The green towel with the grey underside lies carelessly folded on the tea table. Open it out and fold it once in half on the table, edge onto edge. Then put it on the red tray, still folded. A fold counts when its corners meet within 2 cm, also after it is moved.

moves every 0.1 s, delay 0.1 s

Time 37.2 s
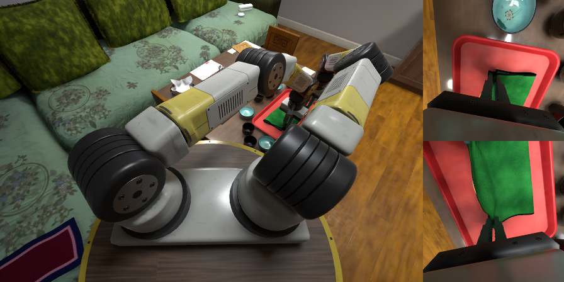C555 R629690439501600501432499573009e600579366 L595690408507600506432500573008e530575359

R504504494 L504505493
hold
hold
hold
hold
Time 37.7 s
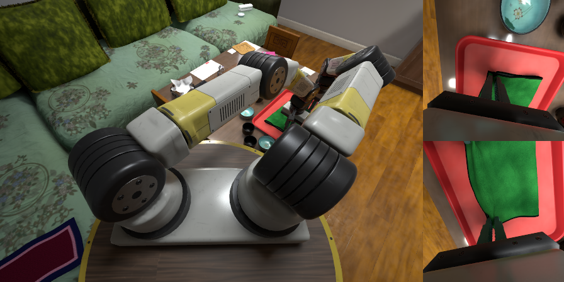C555 R631693437501600501432499573009e602580365 L597693406508599507432500573008e531577357

hold
L498498499
R499499499
hold
L498499498
hold
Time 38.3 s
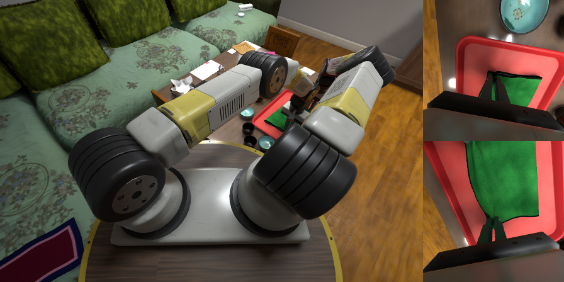C555 R631693437501600501432499573009e602580365 L597692406508599507432501573008e531577357

hold
R499499499500500500536 L498499499500500500536
hold
hold
hold
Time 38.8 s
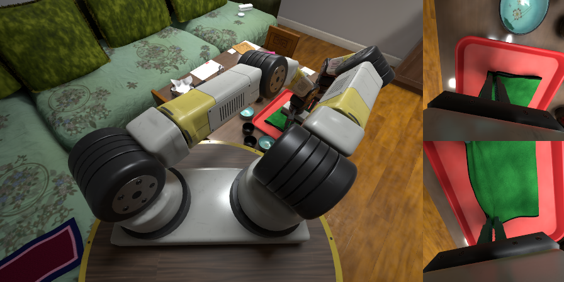C555 R631693437500600501432499574009e602580365 L597692406508599507432500573008e531576357

hold
hold
hold
hold
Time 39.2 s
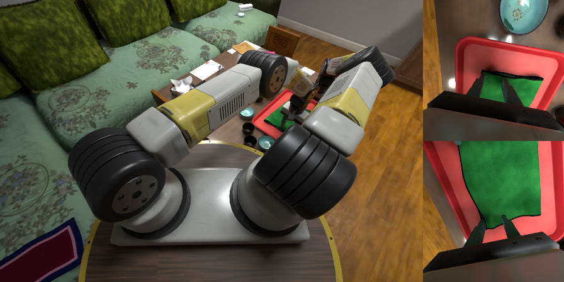C555 R631693437501600501432499573045e602580365 L597692406508599507432500573044e531576357

R499497499 L499498499
R499491499 L499491499
R499483498 L499483499
R499475498 L499475499
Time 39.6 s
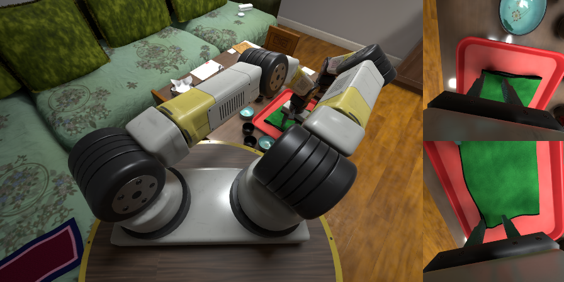C555 R631690437501600501432499573045e602579364 L597690406508599507432501573044e531575357

R498470497e505481495 L498471497
R496465495 L497465495
R495462492 L495462492
R493463491 L493463491
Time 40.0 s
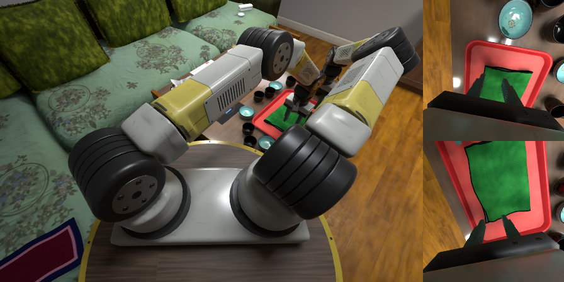C555 R630677436501600502432499573045e605568362 L596677405508599507432500573044e530563357

R493467490 L493467491
R493473492 L494473492
R494479494 L495480493
R496488496 L496489496
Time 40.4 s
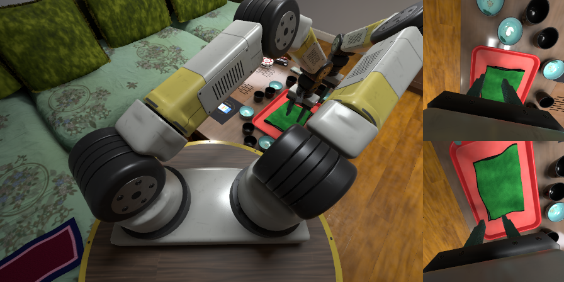C555 R627664433501600502432499573045e606553358 L594664401508599507432500573044e527548356

hold
L499499499
hold
hold
hold
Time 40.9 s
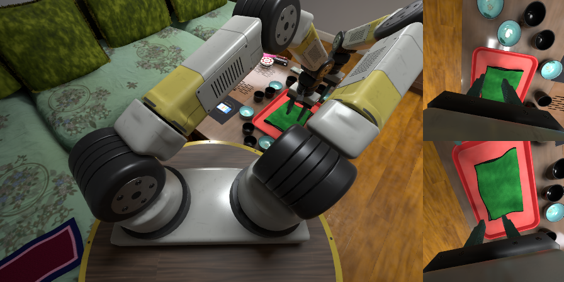C555 R627663432501600501432499573045e606551357 L593662401508599507432501573044e526545355

hold
R498498499
hold
hold
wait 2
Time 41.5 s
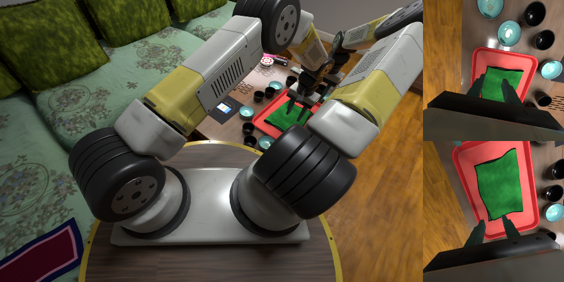C555 R627662432501600501432499573045e606551357 L593662401508599507432501573044e526545355

hold
hold
hold
hold
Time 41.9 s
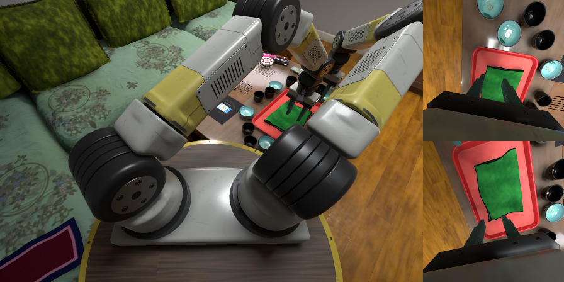C555 R627662432501600501432499573045e606551357 L593662401508599507432500573044e526545355

hold
hold
hold
hold
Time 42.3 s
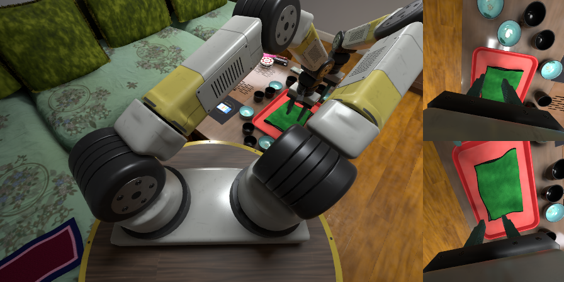C555 R627662432501600501432499573045e606551357 L593662401508599507432500573044e526545355

done
